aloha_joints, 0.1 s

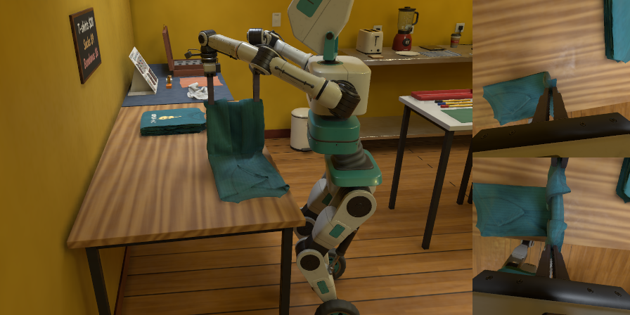R joints 114 27 -83 107 -64 100 74, 359 -74 255, -1 1 -100, 17 -99 -1, 6. L joints 116 -13 -112 32 -54 99 52, 548 -30 254, -1 1 -100, 16 -99 -1, 9. Torso joints 329. Base. Camera 310 1606 734, 8 -91 -41, -100 -8 -2
[2.026, -0.222, -1.951, 0.556, -0.937, 1.725, 0.900, 0.07, 1.986, 0.473, -1.446, 1.865, -1.111, 1.747, 1.289, 0.05, 0.329, 0.000, 0.000, 0.000]

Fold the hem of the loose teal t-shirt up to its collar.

[2.021, -0.236, -1.951, 0.532, -0.939, 1.731, 0.887, 0.06, 1.986, 0.479, -1.446, 1.868, -1.110, 1.748, 1.292, 0.06, 0.329, 0.000, 0.000, 0.000]
